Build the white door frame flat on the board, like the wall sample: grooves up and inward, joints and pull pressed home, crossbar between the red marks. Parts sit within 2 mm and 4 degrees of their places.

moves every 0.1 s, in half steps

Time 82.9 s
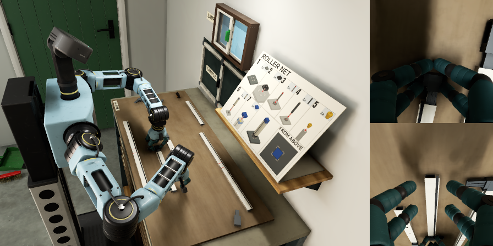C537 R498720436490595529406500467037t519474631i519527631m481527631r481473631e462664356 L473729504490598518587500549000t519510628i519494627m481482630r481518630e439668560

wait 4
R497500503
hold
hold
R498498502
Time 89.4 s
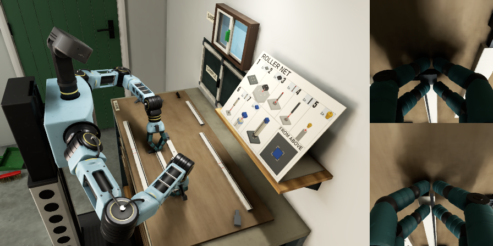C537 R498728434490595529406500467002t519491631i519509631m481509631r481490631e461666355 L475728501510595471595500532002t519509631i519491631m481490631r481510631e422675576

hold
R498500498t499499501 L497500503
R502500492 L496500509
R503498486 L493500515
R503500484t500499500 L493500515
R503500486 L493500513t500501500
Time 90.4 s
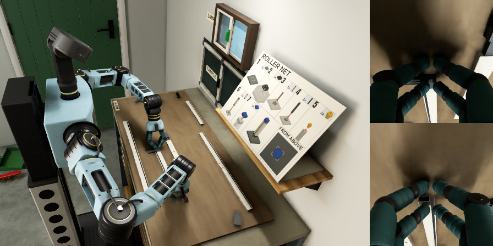C537 R499728431490595529406500467004t519490631i519509631m481510631r481490631e460665354 L474728504510595471595500532003t519510631i519491631m481490631r481510631e419675578

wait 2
R498492500 L498490502t500500501
R498480500 L498480502
R498462502t500501500 L498462500
R498448502 L496448499t500499499
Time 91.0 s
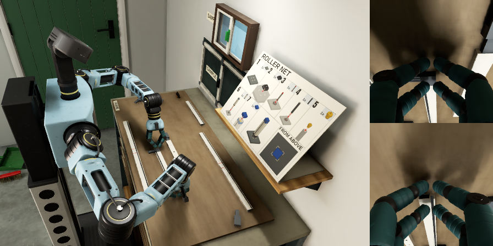C537 R499726431490595529406500467004t519490631i519510631m481510631r481490631e459664354 L474726504510595471595500532003t519510632i519491631m481490631r481510631e419674578

R498448502 L496448499
R498456500 L498458500
L498474502
R498486500
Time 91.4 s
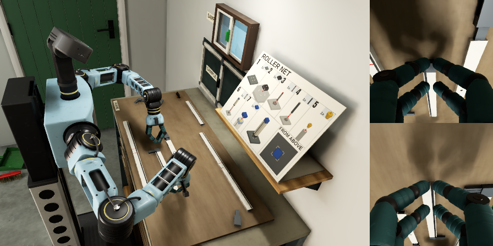C537 R499719431490595529406500467003t519491631i519510631m481510631r481490631e459663354 L474719503510595471595500532002t519509631i519491631m481490631r481510631e420671579

hold
hold
hold
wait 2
B500496500
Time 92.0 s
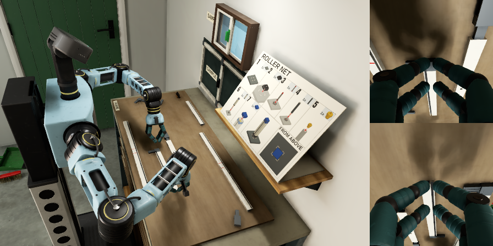C537 R499719431490595529406500467003t519491631i519510631m481510631r481490631e459663354 L474719504510595471595500532002t519509631i519491631m481490631r481510631e420671579

B500485499
B501470499
L502498492 B502457499
B502450498
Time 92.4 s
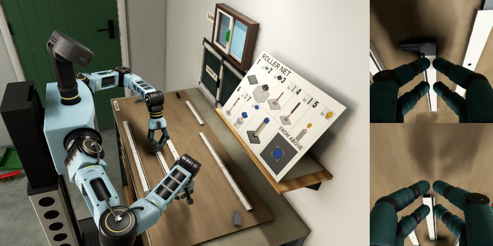C537 R504719419490595529405500467003t519491631i519510631m481510631r481490631e463663344 L479719491510595470595500532002t519509631i519491631m481490631r481510631e424671569

B501449498
B501455498
B501467499
B501483499
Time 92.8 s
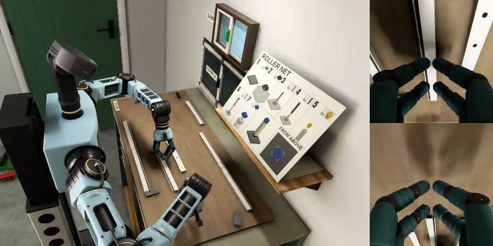C537 R510719401490595530405500468003t519491631i519510631m481510631r481490631e469663326 L486718474510595471595500531002t519509631i519491631m481490631r481510631e431671551

hold
hold
hold
hold
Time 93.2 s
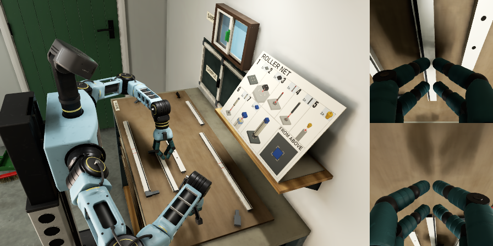C537 R510718403490595529405500468003t519491631i519510631m481510631r481490631e469663325 L486719476510595470595500531002t519509631i519491631m481490631r481510631e432671551

hold
hold
hold
hold
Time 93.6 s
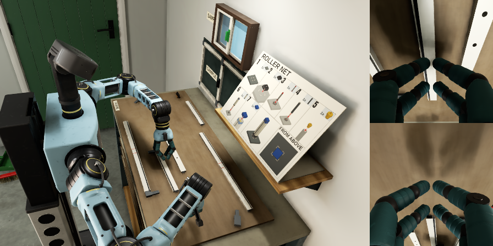C537 R510719402490595530405500468003t519491631i519510631m481510631r481490631e469663325 L486719475510595471595500531002t519509631i519491631m481490631r481510631e432671550

R503498503496490499500t500492500i500508500m500508500r500492500 L497498516504506501500
R514498503493476496500t500483500i500517500m500517500r500483500 L495496534508512502500
R532498505487452493500 L491492568518526504500
R547498508482428488500 L488490602527538506500
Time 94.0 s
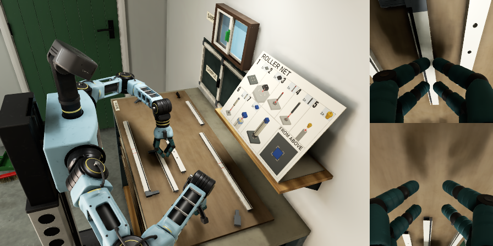C537 R513719402488596524411500454032t519475631i519524631m481524631r481476631e472665327 L485718481506597475597500524002t519509631i519491631m481490631r481510631e431670551

R561496511477406483500 L483486633538550504500
R567496513475392476500 L480484655544558504500
R571496514475384472500 L477484667547564500500
R571494512479380467500 L476484673550566497500
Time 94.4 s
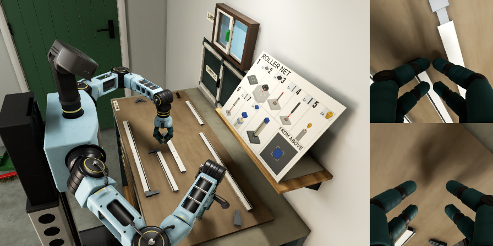C537 R524719404491599506450501414037t519474631i519526631m481526631r481473631e483670337 L482716504501600496600499493002t519509631i519491631m481490631r481510631e425665556

R573494512485380464500 L474484674551566493500
R574496510492380463500 L473482676550566489500
R574496508498380461500 L473482676549566484500
R574496508502378462500 L472484674548566480500
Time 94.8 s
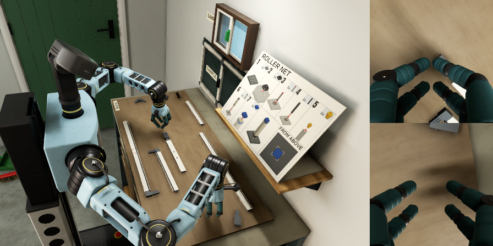C537 R536718406508600502512501401037t519474631i519526631m481526631r481473631e487671342 L479714532510598519591498459002t519509631i519491631m481490631r481510631e410661561

R574496506509378461500 L473484666544562477500
R575498504514378464500 L475486650538558478500
R577502503521380468500 L480488618529546480500
R578506501527380471500 L483492584521532486500
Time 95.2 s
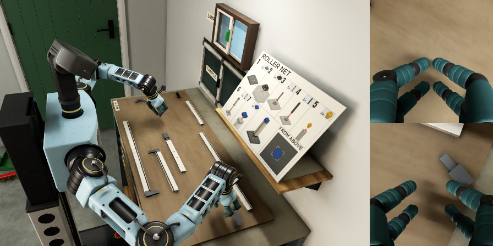C537 R547718408518596519570501428037t519474631i519526631m481526631r481473631e486670341 L476712555529591531575499434002t519509631i519491631m481490631r481510631e390659563

R578506501530386476500 L489494549514518491500
R572504500531394480500 L495496523
R559500501526416485500
R541498501521440488500
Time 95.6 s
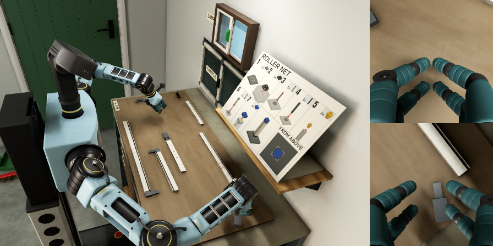C537 R558719408510590542597501475037t519474631i519526631m481526631r481473631e487672344 L475711559533588533571500430002t519509631i519491631m481490631r481510631e384658563

R522498501512464492500
hold
hold
hold
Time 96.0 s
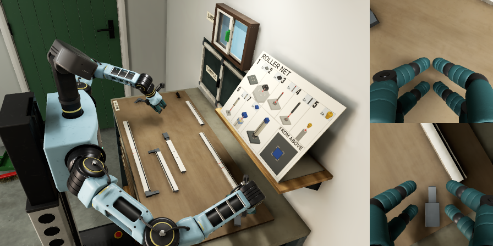C537 R560719409507588546599500486037t519474631i519526631m481526631r481473631e489673347 L475711559533588534571500430002t519509631i519491631m481490631r481510631e383658563

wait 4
R498498498
hold
hold
R500512498
R500528500
R500540500
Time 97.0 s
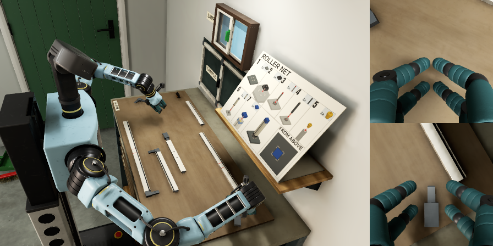C537 R561720408507588546599500486037t519474631i519526631m481526631r481473631e489674347 L475711559533588534571500430002t519509631i519491631m481490631r481510631e383658563

R498542502
R498536502
R498528500
hold
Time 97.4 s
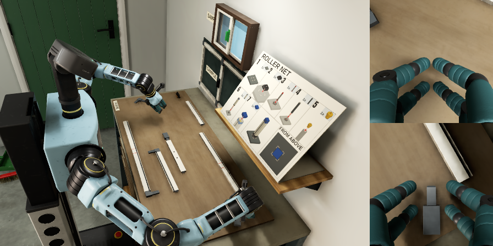C537 R561726409507588546599500486037t519474631i519526631m481526631r481473631e489676347 L475711559533588534571500430002t519509631i519491631m481490631r481510631e383658563

hold
R498502500
hold
hold
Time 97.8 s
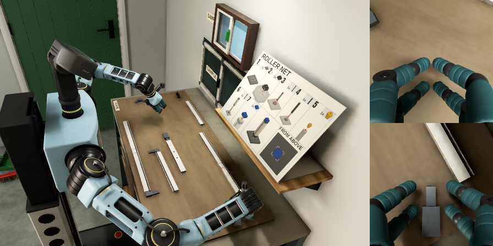C537 R561727409507588546599500486037t519474631i519526631m481526631r481473631e489676348 L475711559533588534571500430002t519509631i519491631m481490631r481510631e383658563

R497500497t500512500i500488500m500488500r500512500
hold
Rt500502499i500497499m500497499r500503499
Rt500504498i500493497m500493497r500507497
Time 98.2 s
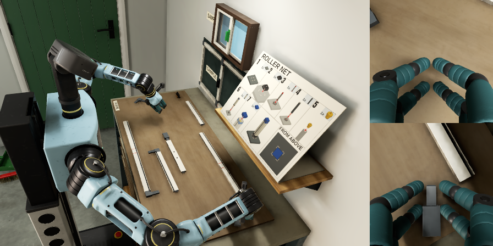C537 R560727408507588546599500486020t519482631i519518631m481520631r481480631e489676347 L475711559533588534571500430002t519509631i519491631m481490631r481510631e383658563

Rt500506497i500490496m500488495r500512495
Rt500508498i500488496m500486496r500514496
Rm500487496r500513496
hold
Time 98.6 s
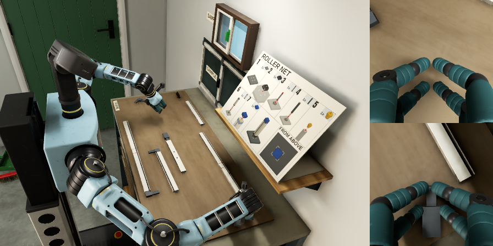C537 R560728408507588546599500486001t519490628i519507627m481518631r481482631e489676347 L475711559533588534571500430002t519509631i519491631m481490631r481510631e383658563

hold
hold
R498486500
R496474501
R490456508500496500500
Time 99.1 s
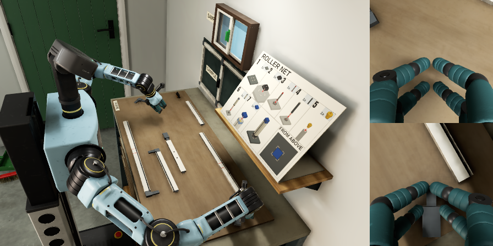C537 R560725408507588546599500486000t519490628i519506627m481518631r481482631e489676347 L475711559533588534571500430002t519509631i519491631m481490631r481510631e383658563

R480446518500492500500e505480497
R456450541500482500500e503482497
R432464565500472500500
R406480590500460500500
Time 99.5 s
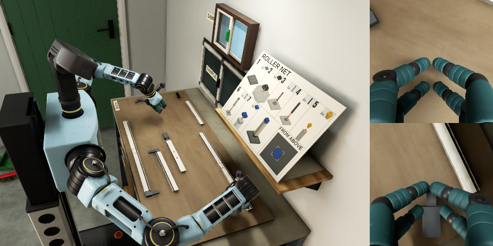C537 R554719415503589546600499496000t519490628i519506627m481518631r481482631e489673346 L475711559533588534571500430002t519509631i519491631m481490631r481510631e383658563

R388490606502452502500
R378494616502448502500
R373494621502448502500
R372492623500446500500
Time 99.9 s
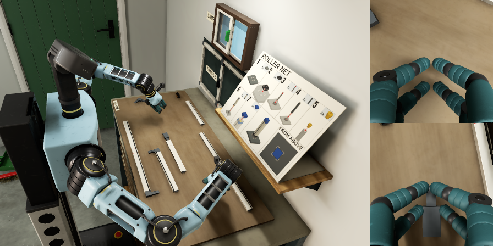C537 R535718433490588545598500522000t519490628i519506627m481518631r481482631e490675349 L475711559533588534571500430002t519509631i519491631m481490631r481510631e384658563

R372494623500446500500
R380496615502450500500
R391502603502456502500
R417512578502466502500
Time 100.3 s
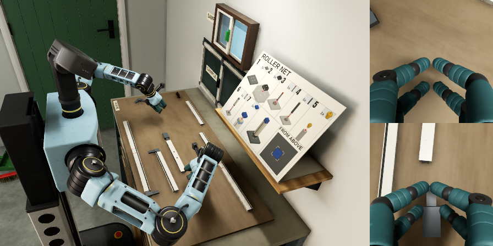C537 R517717450478589541589500547000t519490628i519506627m481518631r481482631e494677358 L475711559533588534571500430002t519509631i519491631m481490631r481510631e384658563

R441524552502476500500
R467534528500486500500
R483540513
R493540503
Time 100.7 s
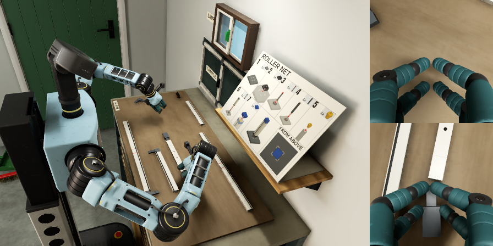C537 R511723455475589539584500554000t519490628i519506627m481518631r481482631e495680363 L475711559533588534571500430002t519509631i519491631m481490631r481510631e383658563

R498538500
R498530498
R498522498
hold
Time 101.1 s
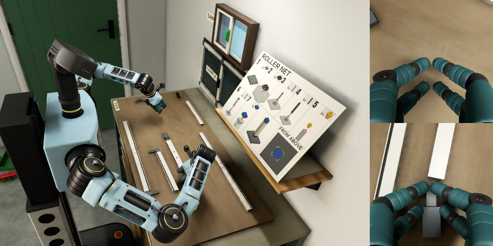C537 R511727455475589539584500554000t519490628i519506627m481518631r481482631e494682364 L475711559533588534571500430002t519509631i519491631m481490631r481510631e383658563

hold
hold
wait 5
R494500507
R491500514502498500500
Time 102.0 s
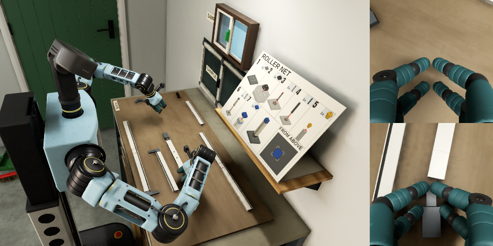C537 R511728456475589539584500554000t519490628i519506627m481518631r481482631e494682364 L475711559533588534571500430002t519509631i519491631m481490631r481510631e383658563

R490500518
R493500515
R500500510
R505500505
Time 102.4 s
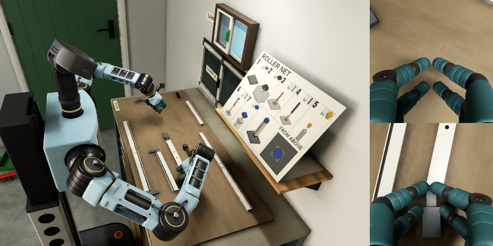C537 R510728458474588539584500554000t519490628i519506627m481518631r481482631e494683366 L475711559533588534571500430002t519509631i519491631m481490631r481510631e383658563

R509500504
R508500502
R506500501500504500500
R500500500500508500500
